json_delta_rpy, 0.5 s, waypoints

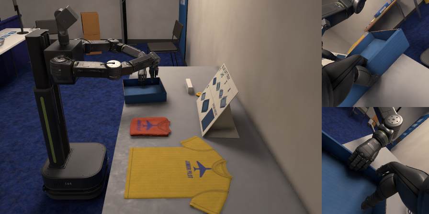R 600 84 78, 0 0 -100, 0 100 0, 78, tips 12 -6 105, 17 85 105, 3 85 105, -11 85 103, -23 84 88. L 514 145 17, -1 -16 -99, 1 99 -16, 3, tips 13 -44 101, 17 -60 105, 3 -58 104, -10 -57 102, -23 -57 91. Base. Camera 628 -1746 808, 2 89 -46, 100 -2 1

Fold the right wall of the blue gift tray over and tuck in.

{"right": {"position": {"x": 4.6, "y": 12.2, "z": -0.5}, "rotation": {"roll": 0.0, "pitch": 0.2, "yaw": 7.7}, "thumb": {"thumb_x": 0.1, "thumb_y": 0.2, "thumb_z": -0.4}, "index": {"index_x": 0.0, "index_y": -0.7, "index_z": -0.1}, "middle": {"middle_x": 0.4, "middle_y": -0.5, "middle_z": 0.6}, "little": {"little_x": 0.0, "little_y": 1.2, "little_z": -0.3}}, "left": {"position": {"x": 0.0, "y": 0.0, "z": 0.1}, "rotation": {"roll": -0.2, "pitch": 0.0, "yaw": 0.0}, "grip": 0.01, "thumb": {"thumb_x": 0.0, "thumb_y": -25.0, "thumb_z": -18.0}, "index": {"index_x": 1.0, "index_y": 16.0, "index_z": -5.0}, "middle": {"middle_x": 0.4, "middle_y": 7.5, "middle_z": -2.6}, "ring": {"ring_x": 0.5, "ring_y": 4.8, "ring_z": -1.1}}}
